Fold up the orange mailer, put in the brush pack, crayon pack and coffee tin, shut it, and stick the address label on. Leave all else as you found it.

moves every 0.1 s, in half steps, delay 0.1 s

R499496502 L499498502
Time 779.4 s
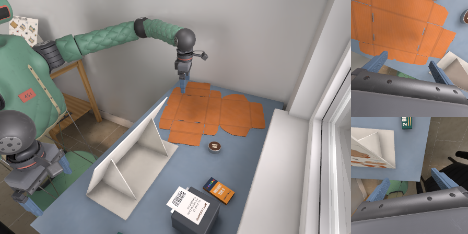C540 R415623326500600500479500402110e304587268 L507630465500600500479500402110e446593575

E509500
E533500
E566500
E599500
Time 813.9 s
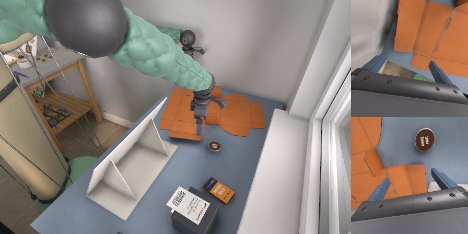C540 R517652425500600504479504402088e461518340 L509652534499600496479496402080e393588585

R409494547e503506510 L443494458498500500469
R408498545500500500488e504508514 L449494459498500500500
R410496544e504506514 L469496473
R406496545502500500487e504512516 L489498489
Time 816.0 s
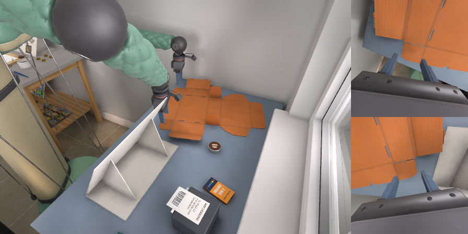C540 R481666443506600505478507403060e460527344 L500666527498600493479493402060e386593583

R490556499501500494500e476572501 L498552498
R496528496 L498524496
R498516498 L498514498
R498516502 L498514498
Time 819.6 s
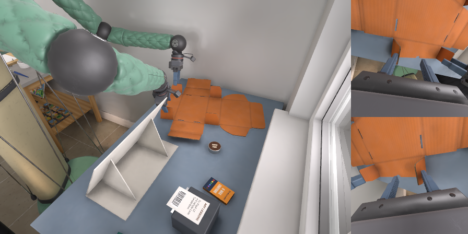C540 R484658464515592537480539410060e454539340 L496653507492593464481463409060e383598578

L504494514
L502492522500500500503
L498502516502500498500
L497514506504502498500
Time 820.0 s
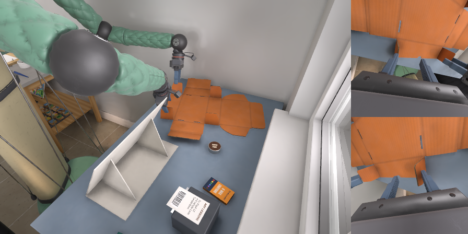C540 R485658464515592537480539410060e454539340 L497653511493593464481463409060e383597580

L494520503504502498500
L494526501
hold
L493520493500500502500
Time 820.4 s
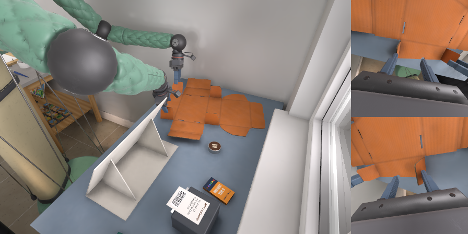C540 R484658464515592537480539410060e454539341 L497654513494594467480467408060e383597580

hold
hold
hold
R502502520504502498500 L492514487
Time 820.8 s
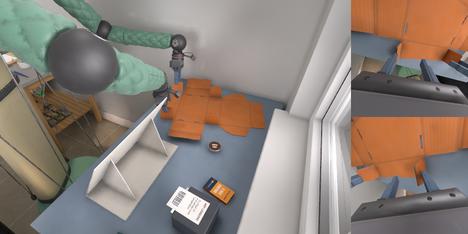C540 R485658465515592537480540410060e454539341 L497654513494595469480468407060e384597580

R507510542506504497500
R507524544506502497500 L493512489
R508534535e505528548 L493510489
R502538516500500500500 L493508491
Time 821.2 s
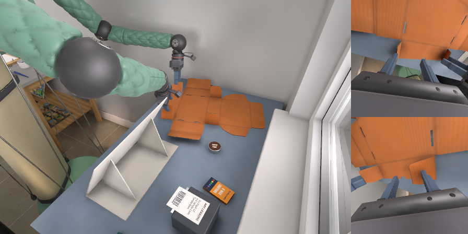C540 R486664473516590540480542412060e454546348 L497654513494595469480468407060e384597580

R498532502 L493508491
R498522496 L493506491
R498510496 L493504491
R498506496 L493498491
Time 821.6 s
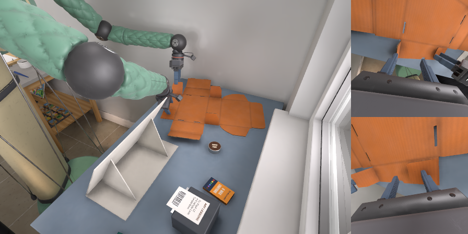C540 R487669474516591539479542412059e454548350 L497654512494595468480467408060e383597580

L493490493
L496484496
L500482502
L504486522502502500500
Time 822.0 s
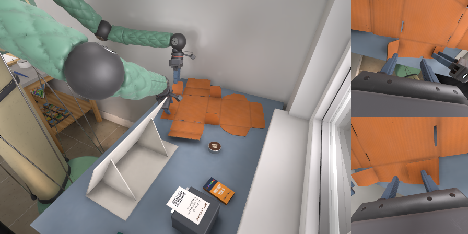C540 R487669474516591539479542411059e454548350 L496651513493594467480466408060e383596581

L509490543508502499500
L510494553510502499500
L510496549510502499500
L505496530
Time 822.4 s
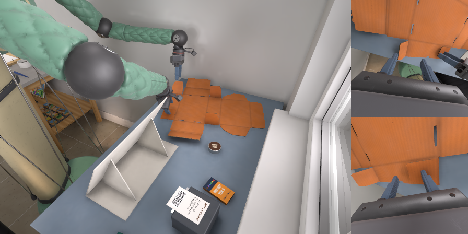C540 R487669474516591539479542411059e454548350 L499650523493596473478472407060e384593585

L501496508
L498496498502500500500
hold
L498502496500500500500
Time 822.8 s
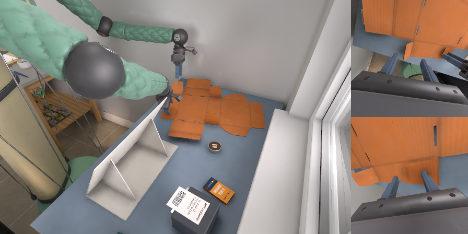C540 R487669474516591539479542412059e454548350 L499650524493596474478473406060e385592586

L497522494494500501500
L497542488490498501500
L496548480488498503500
L495538470488498501500
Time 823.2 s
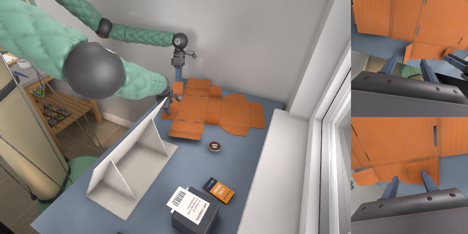C540 R487669474516591539479542411059e454548350 L499658522492594468479467408060e384595582

L491512457490500501500
L486490449494500501500
L486482447494500501500
L486488443494500501500
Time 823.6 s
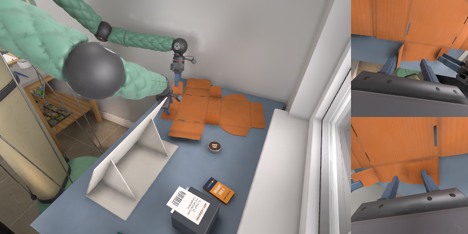C540 R487669474516591539479542412059e454548350 L496659512491592462480461410060e383598578

L486500445496500500500
L486512447496500500500
L488524451
L491534459
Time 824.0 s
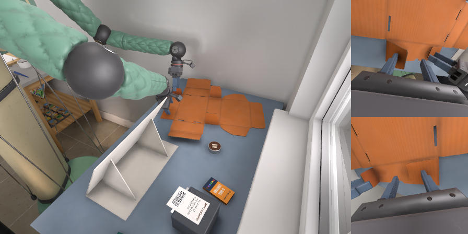C540 R487669474516591539479542412059e454548350 L494662500491591459480458411060e382602572

L494536479
L497534494
L498518502
L498506502
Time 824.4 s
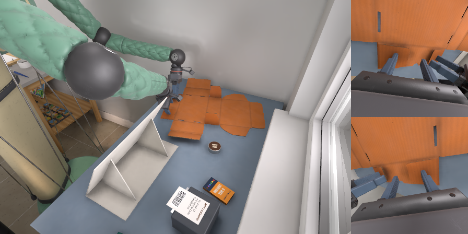C540 R487669474516591539479542412059e454548350 L493668498491591459480458411059e382603569

hold
hold
R496500496
R496494496500498500500 L498496500
R495472494496498500500 L498474502504500500500
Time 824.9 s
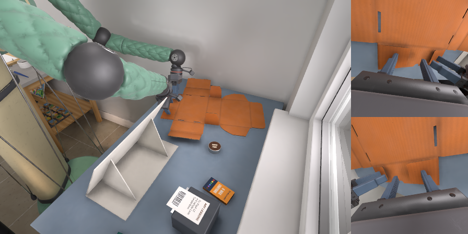C540 R487668473516591539480542411060e454548350 L493668498491591459480458411060e382603569

R495450491492500501500e521460504 L499452506510500499500
R494444479486500502500 L502444520516500496500
R488450463480500504500 L506450534520500496500
R487458453477500507500 L509458545522500496500
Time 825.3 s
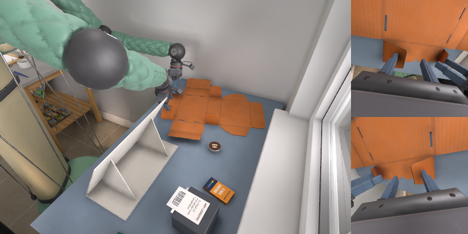C540 R485658469514594530479532408060e458538348 L494658502493595469479469407060e384600575

R488464451477500507500 L509462545524500495500
R488464451478500504500e516454502 L509460545522500496500
R487462455480496504505 L508460539520502496505
R493472477486484504500 L503474524512516497500
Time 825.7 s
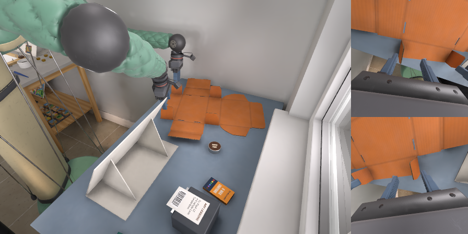C540 R483649458510599513481515403060e461528346 L497650513497599486476486404065e387595581

R496490500492470503509 L501488508506530495504
R499498512496464500500 L500496502504536496500
R500498514498462500505e514488531 L500498500502538498505
R498496514498462502500e514486531 L502496500502538498500
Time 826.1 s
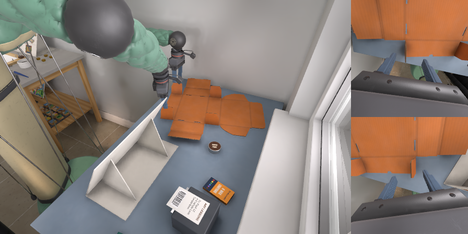C540 R483649461506599513504512401074e463523350 L497649514496599489454488412074e390591584

R497496512498462502504e514486533 L502494498502536496504
R497496510498464500500 L498496498502536496500
R500494514498464500505 L498496498502538498505
R499496512498464500500 L500494498502538498500
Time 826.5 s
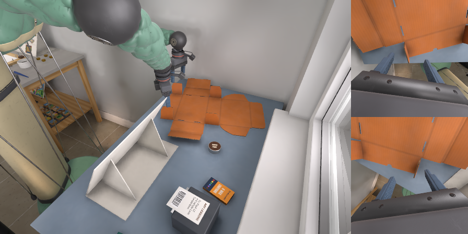C540 R483649464502599512532511406083e466520356 L498649514495600492430491429083e393587586

R497498512498462500504 L502496498504536496504
R497498512498462500500 L500496500504536496500
R498496514498462500505e510494537 L500494500502536498505
R499496512498464502500 L500496500502536498500
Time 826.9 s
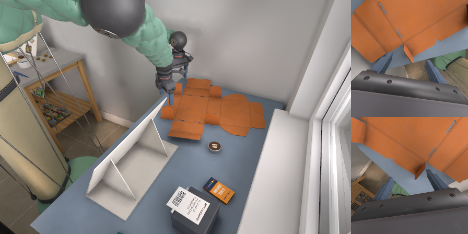C540 R483649468498599511561510421092e468518361 L498649514496600495412494454092e395584588

R499496512498464502505 L500496498502536496504
R499496512498464500500 L500494498502538496500
R497496512498464500504 L500494498502538498505
R497496512498462500500 L500496500504536498500
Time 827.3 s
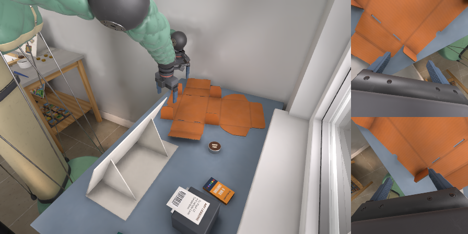C540 R484648471494600508578509438101e469517366 L498648514497600497403496478101e398581590

R499496512498462500505e506502538 L502496500502536496505
R499496512498464500500 L500496498502536496500
R498496514498464500504 L500496500502536498504
R498496514498462500500 L500496498502536498500
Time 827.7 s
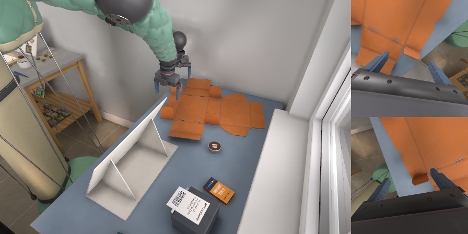C540 R484648474492600505592509462110e470516372 L499648515499600499400499505110e400578592

R499496512498466500500 L500494498502534496500
R496496504498480500500 L498496498502520498500
R496496500 L498496498502508500500
hold
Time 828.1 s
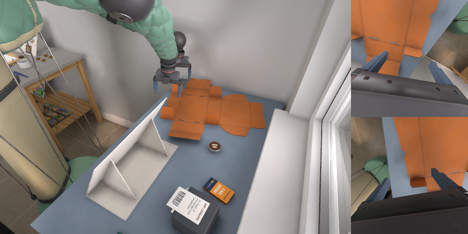C540 R484648476491600502597509478110e470516375 L499648515500600500402500522110e401576593

R498498498
hold
hold
R498524498e496526517
R498550498e493544525
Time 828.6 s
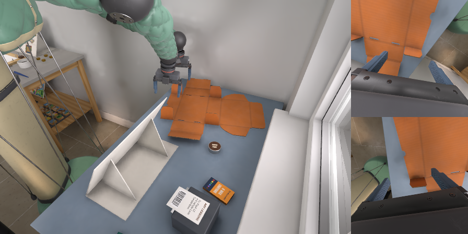C540 R484650476491600502597509478110e470517376 L499648515500600500402500522110e401576593

R498560498e491554525
R498558498e489556523 L498502498
R496560498e487556524 L498520498
R498554500e481568514 L498540498
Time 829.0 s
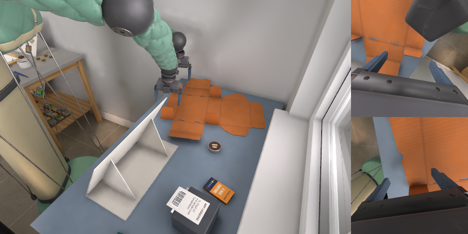C540 R484664476491600502597509478110e468527380 L499650515500600500402500522110e401576593

R498546498e476576501 L498550500
R498534496e480558502 L498550498
R498528498 L498550498
R498526500 L498546500
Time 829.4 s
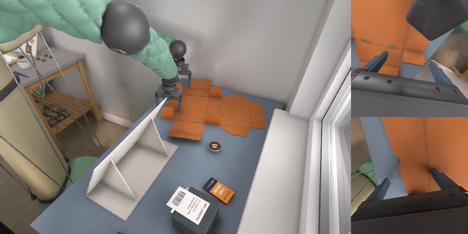C540 R484672476492600502597508478109e465537380 L499662515500600500402500522110e400580589

R496522498 L510528499
L523508493
L527484491
L523468493
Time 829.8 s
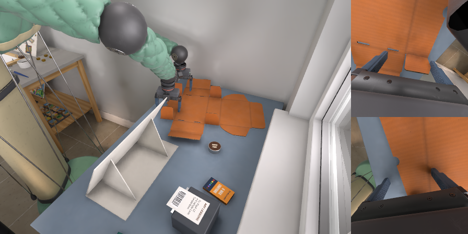C540 R484673476495600501597505477109e465537381 L503664514500600500402500522110e403581586

L525462493500498498500
L527464489
L531468488
L535472488
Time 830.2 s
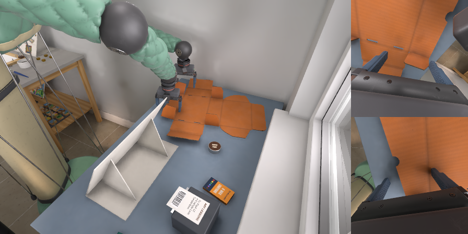C540 R485673476496600501597504477110e465537381 L508658513500600500402500521110e407579584

L537476488
L537480488500500498481
L539488488
L537498486498500498460
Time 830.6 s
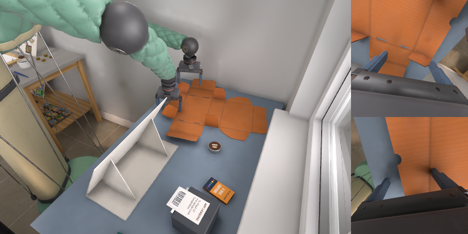C540 R485673476496600501597504477110e465537381 L516654511499600501402498521103e413577579

L537512486498500496463
R486514500 L531528488499500494471
R488502499 L519538492
R490488497501498510473 L508540497
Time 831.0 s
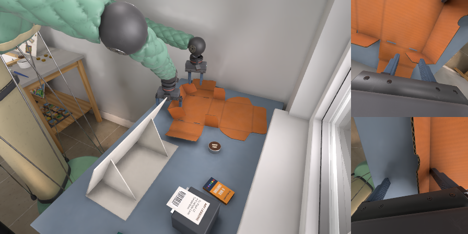C540 R485673476495600501597505478110e465537381 L524654508499600501402499521050e418577573

R500488496501498506500 L496536498
R513492494500500502460
R521494494500500498462
R523496493500500496460
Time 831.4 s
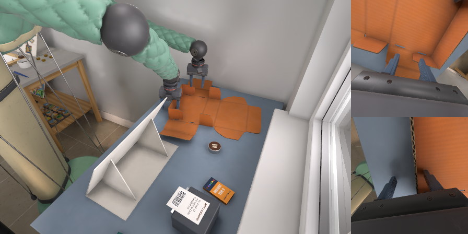C540 R488672475495600501597505478055e465537379 L524658508499600501402499521051e418578573

R523498493499500494473e500504514
R523500491499500494466e500504516
R525498491499500494500
R523498491499500494500
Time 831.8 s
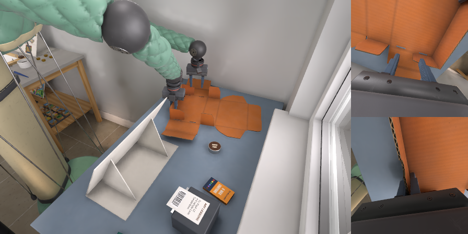C540 R494672473499600500598501478003e466535380 L524658508500600500402500521051e417578573

R514500496
hold
hold
L496502498
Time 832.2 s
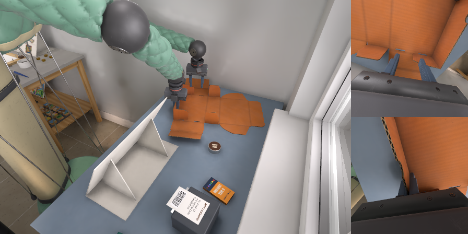C540 R495672473499600500598501479003e466536381 L524658508500600500402500521051e418578573

L496474498
L500446498500500500518
R498508498 L523442493
R494516497 L549460488500500500538
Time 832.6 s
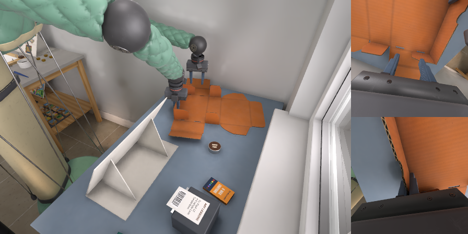C540 R496672473501600500598499479003e466535381 L527650508500600500402500521060e420575574

R493524495 L565480485
R493532495 L573494484500500498528
R491534495 L577502483
L571502486
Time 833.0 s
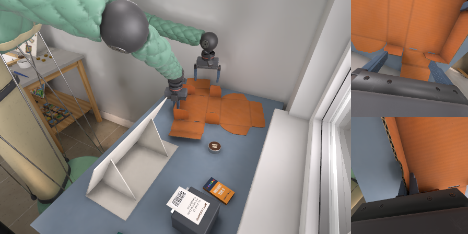C540 R496672473501600500598499479003e465536381 L542648505500600500402500521109e430571562

L543500491500500500500
L514498496
hold
hold
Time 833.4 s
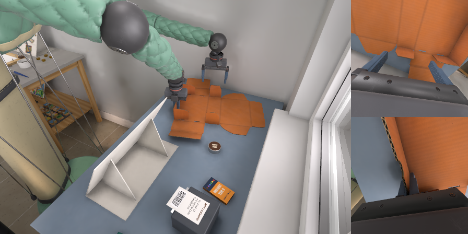C540 R496673473501600500598499479003e465536381 L548648504500600500402500521109e434570556

L498520502
L500542504
L500552502
L500550502
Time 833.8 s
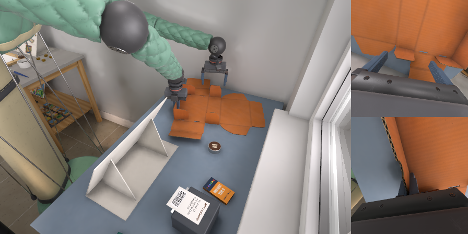C540 R496673473501600500598499479003e465536381 L548656504500600500402500521109e434572553

L500550502
L496546504
L486528504
L476504505e495502509
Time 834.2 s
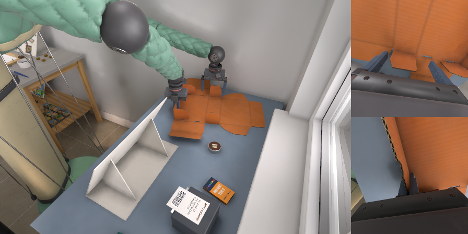C540 R496673473501600500598499479003e465536381 L547666505500600500402500521109e433574550

L474480505
L474468505
L470468505
R493532495 L468470504
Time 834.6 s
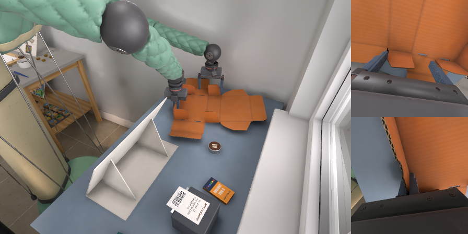C540 R495673473501600501598499479003e465536381 L542660506502600500402502522110e430574559

L464476504
L458482507
L456486507
L457488509500500504481
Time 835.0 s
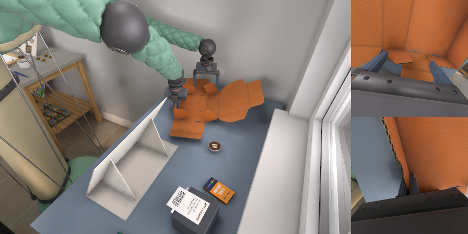C540 R495673473501600501598499479003e465536381 L535655508502600500402502521110e425575567

L456496507
L455502507503500506460
L458514505503500506474
L464522504500500504481
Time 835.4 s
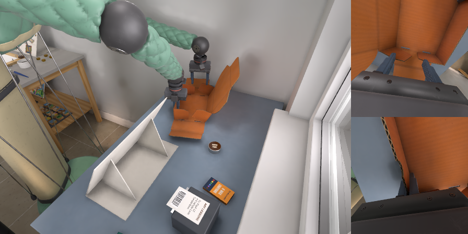C540 R495673473501600501598499479003e465536381 L527654509502600500402502522066e419576573

L472528503
L482526500
L490522499
hold
